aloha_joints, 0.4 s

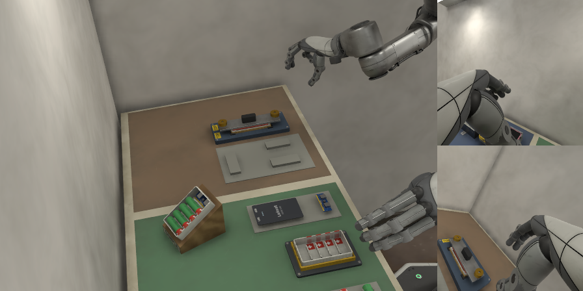R joints -49 18 -4 144 -46 -90 92, 158 -515 202, 11 -39 -91, 2 -92 40, 64, tips 12 11 134, 26 91 136, 7 91 135, -10 44 72. L joints 18 25 -38 126 -15 -59 90, 611 69 340, 53 -61 -59, -85 -35 -40, 104, tips 9 10 133, 25 -112 135, 7 -113 135, -11 -113 131. Torso joints 915. Base. Camera 1149 425 944, -48 -66 -58, -76 64 -10
[0.312, 0.435, -0.667, 2.201, -0.263, -1.029, 1.569, 1.00, 0.009, 0.010, 0.133, 0.025, -0.112, 0.135, 0.007, -0.113, 0.135, -0.011, -0.113, 0.131, -0.853, 0.317, -0.073, 2.505, -0.800, -1.567, 1.607, 0.61, 0.012, 0.011, 0.134, 0.026, 0.091, 0.136, 0.007, 0.091, 0.135, -0.010, 0.044, 0.072, 0.915, 0.000, 0.000, 0.000]

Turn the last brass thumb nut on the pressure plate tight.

done
